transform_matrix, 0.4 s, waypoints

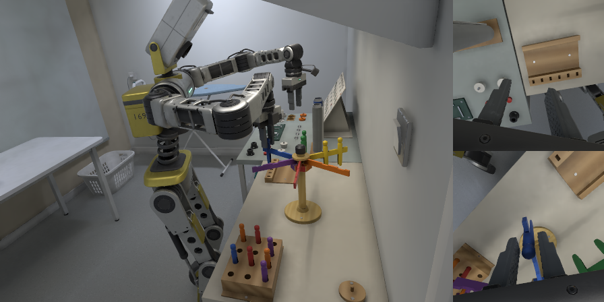R 372 -149 233, 0 0 -100, 74 68 0, 25. L 517 98 283, 1 0 -100, -66 -75 0, 45. Base. Camera 301 -1077 628, -7 91 -40, 99 2 -13
right matrix: -0.676 0.737 0.000 0.372 0.737 0.676 -0.004 -0.149 -0.003 -0.003 -1.000 0.233; gripper: 0.025
left matrix: 0.749 -0.663 0.007 0.517 -0.663 -0.749 -0.001 0.098 0.006 -0.003 -1.000 0.283; gripper: 0.045
base: 0.000 0.000 0.000

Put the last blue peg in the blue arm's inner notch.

right matrix: -0.678 0.735 -0.001 0.365 0.735 0.678 -0.001 -0.165 0.000 -0.002 -1.000 0.274
left matrix: 0.749 -0.663 0.006 0.517 -0.663 -0.749 -0.002 0.098 0.006 -0.003 -1.000 0.282
